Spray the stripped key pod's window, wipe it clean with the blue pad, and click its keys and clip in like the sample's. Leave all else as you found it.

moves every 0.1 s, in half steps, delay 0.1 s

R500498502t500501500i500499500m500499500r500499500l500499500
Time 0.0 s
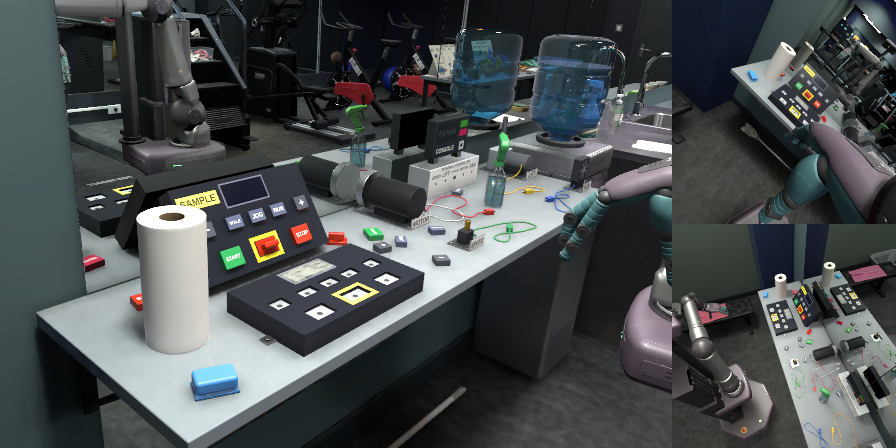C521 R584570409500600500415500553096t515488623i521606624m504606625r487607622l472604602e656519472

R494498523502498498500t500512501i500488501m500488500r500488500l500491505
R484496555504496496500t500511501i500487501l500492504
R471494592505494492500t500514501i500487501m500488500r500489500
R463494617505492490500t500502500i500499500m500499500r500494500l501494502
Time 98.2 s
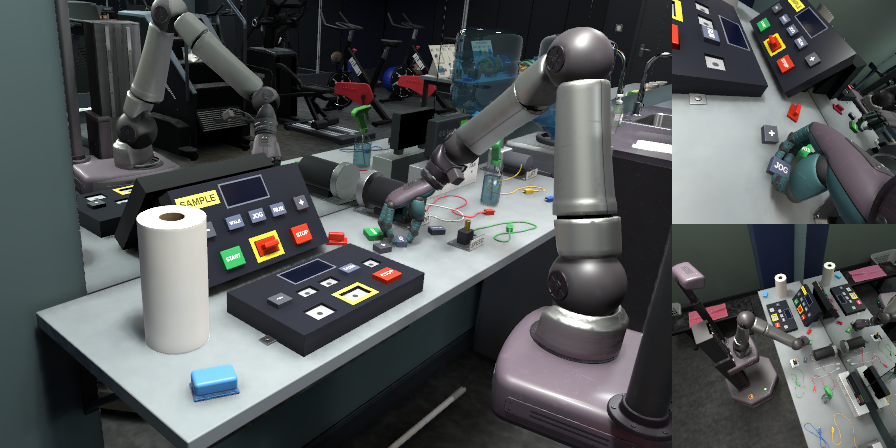C521 R540624554500600500400500501020t515529624i524563626m506565625r491540561l479540555e594521491

R474426454500516502500r500501497l500501498
R458432425500524500500
R444444402500530500500
R437456388500534500500r499501498l500501498
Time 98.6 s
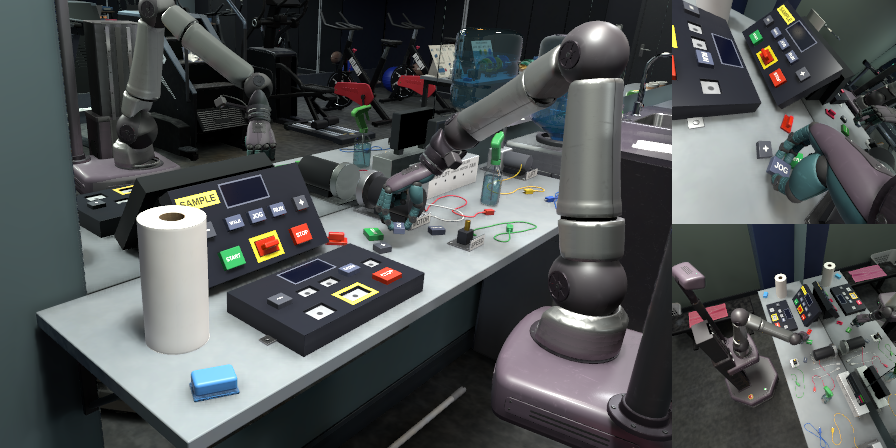C521 R538615550500600500400500506020t515529624i523563625m506564625r490541558l479540553e596518481

R435468383500536500500
R433478379500536502500
R431486379500536502500t501515496r500502499
R433492381500536502500
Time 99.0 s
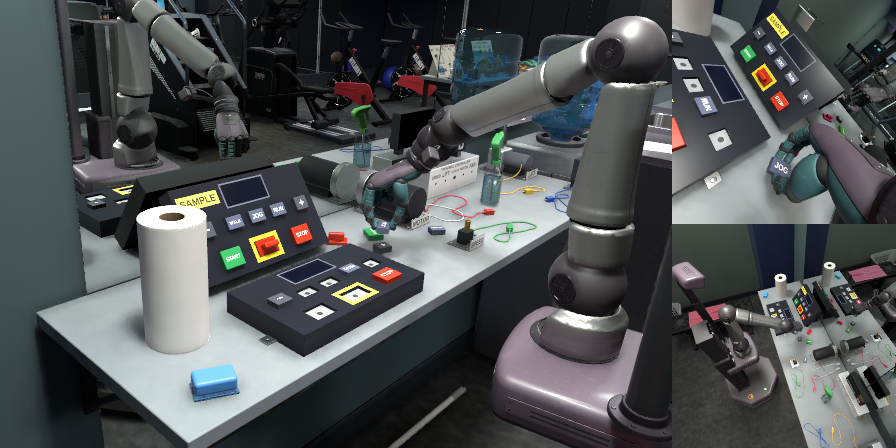C521 R526608530501600500404501527020t515529624i523563625m506564625r490542556l478542551e602516465

R433496383500534502500
R435496387500534502500
R435498389500534502500
R437500388500534500500
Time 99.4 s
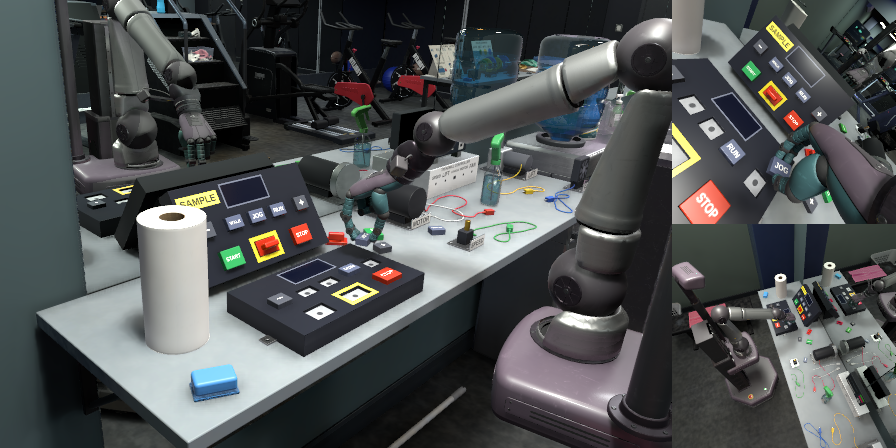C521 R515608511501600500410500544020t514529624i523563625m506564625r490543556l478542551e607516458

R438504392498534500500
R442508400500532502500
R454516423500528504500
R468522446500522504500
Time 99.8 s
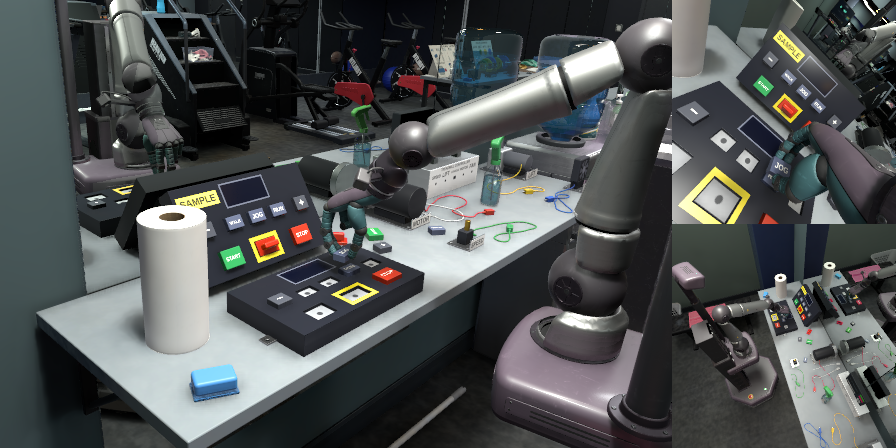C521 R505608493501600500420501560020t514529624i523563625m506564625r490543556l478542551e605516460

R482522471
R491518487
R498512496
hold
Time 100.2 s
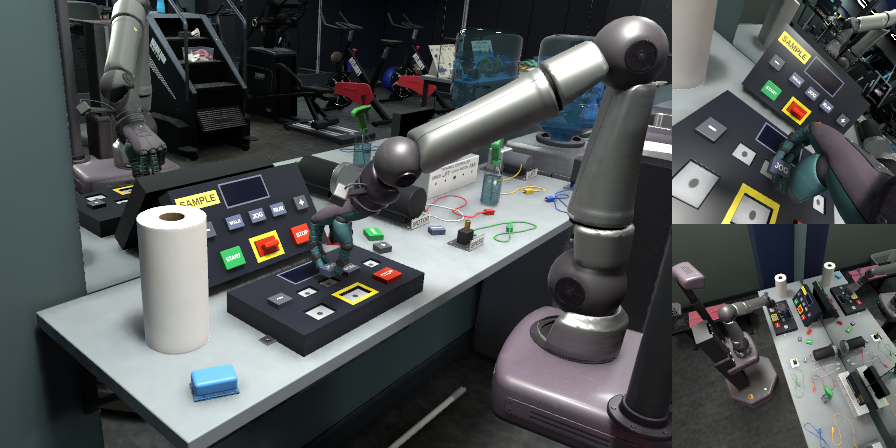C521 R501612486500600500426500567020t514529624i523563625m506564625r490543556l478542551e600516466

hold
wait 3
R502498502
R502498504
hold
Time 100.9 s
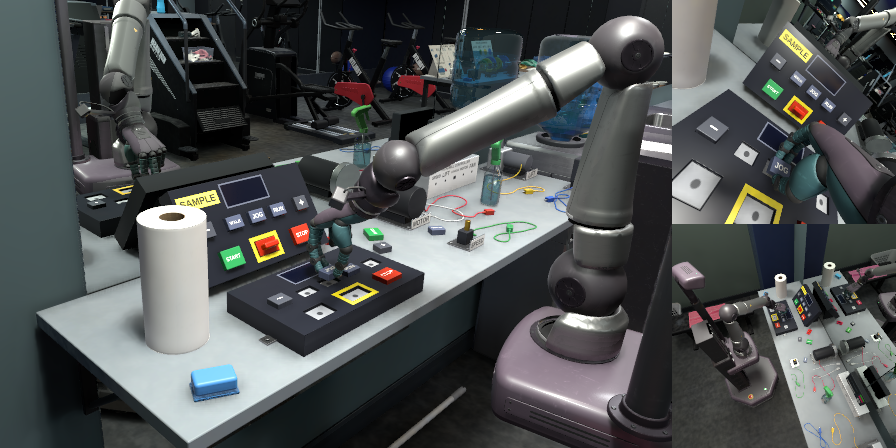C521 R501613486500600500426500567020t514529624i523563625m506564625r490543556l478542551e599516466

R502498504500502500500
hold
hold
hold
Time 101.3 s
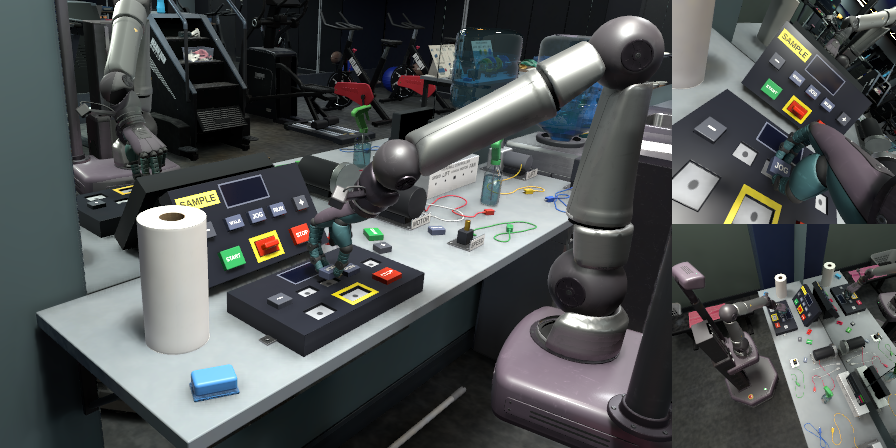C521 R501613486500600500426500567020t514529624i523563625m506564625r490543556l478542551e599516466

R502506500500504500500
R500512498500508500500e488502521
R500518498500508500500
R500518500
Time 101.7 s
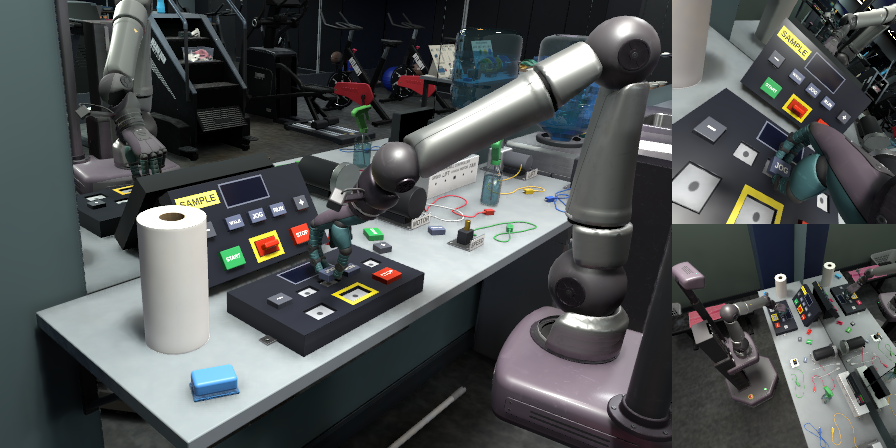C521 R501614486500600500428500569020t514529624i523563625m506564625r490543556l478542551e599516467

hold
hold
hold
hold
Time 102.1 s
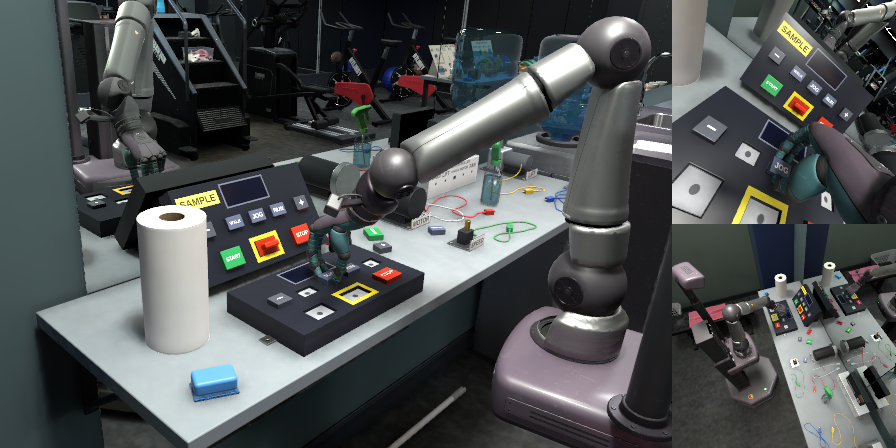C521 R500616486500600500429500570020t514529624i523563625m506564625r490543556l478542551e597516470

hold
R502502502t502511497i500494498m500496498
Rt501504499i500498499m500499499
R502500502t500499500i500501500m500501500
R502494500t500497500i499503500m500503500
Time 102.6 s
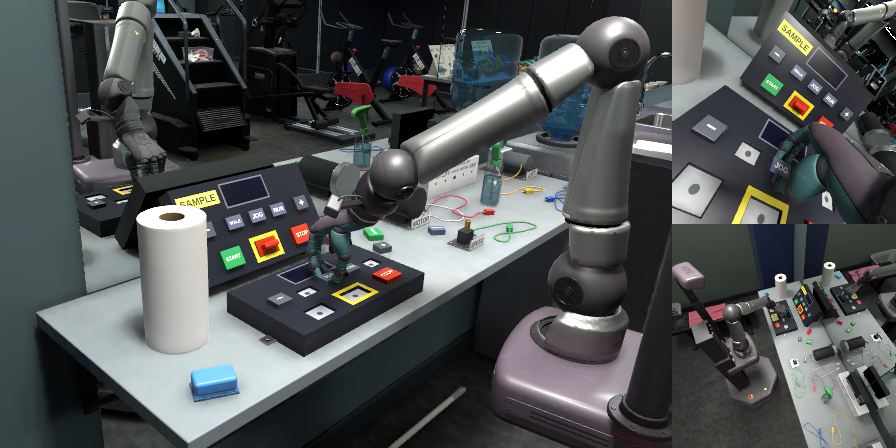C521 R500616486500600500429500570021t514529624i524564625m506565625r490543556l478542551e597516470

R502482500t500495500i499505500m500505500
R504470500t500494500i500507500m500506500r500498504l500500503
R512466493498500496500t500496500i500505500m500503500l500499503
R519472485494500494500t501499500r500498507l501498506
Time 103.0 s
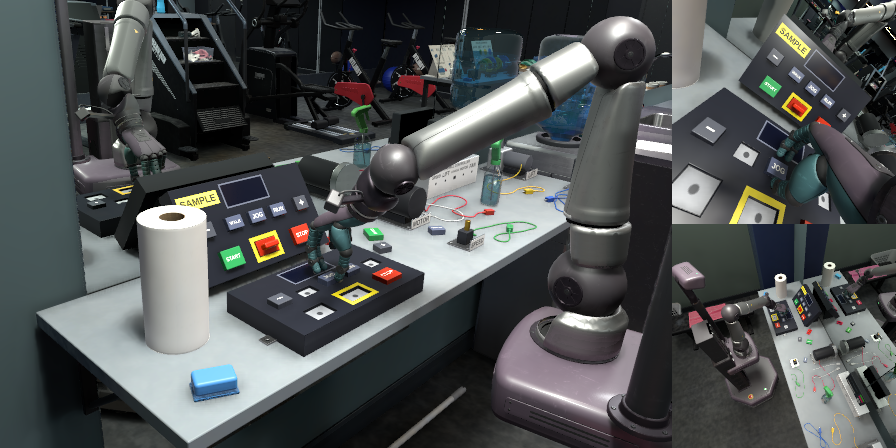C521 R501613486500600500429500571032t514523624i523570625m506571625r490542558l478541553e598516469

R524490478491500493500r500500504
R527506480491500493500r500500503l500500503
R519522487r500500502l500500502
R512528493r500500502
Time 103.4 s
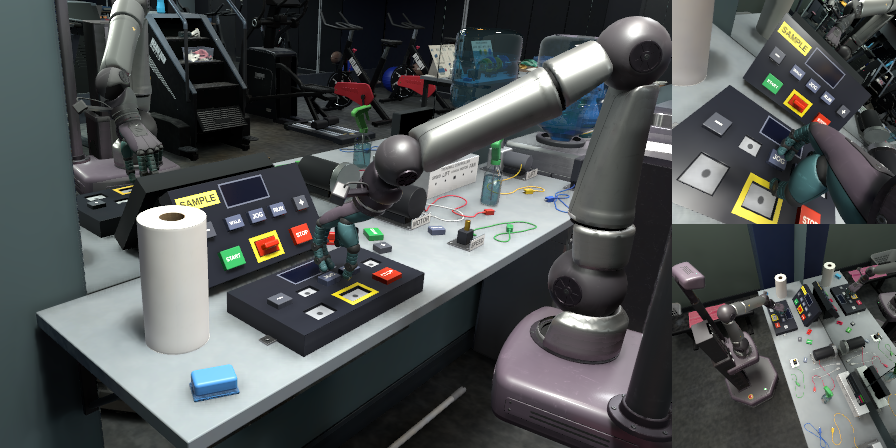C521 R504612483504600496429506570033t515523624i523571625m506571625r490541563l478540557e601516465

R506524498r500500502
Ri501500500r500500502l501500501
hold
Ri501500501m501501501r500499501
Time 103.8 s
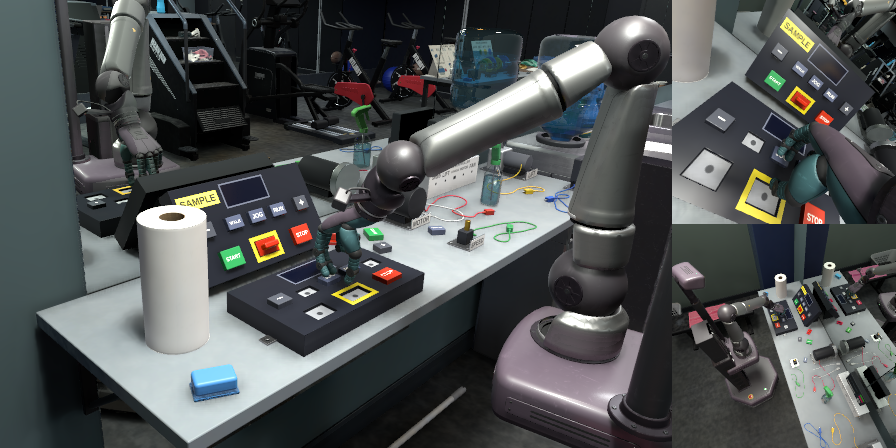C521 R505614482503600496429505570033t515523624i523571625m506570624r490541565l479540559e601516465

hold
hold
R509488513498502496500t500497500i501505501m500506501
R517466533498504496500m500507501
R532462572500508498500t500497500i501506501m500507501
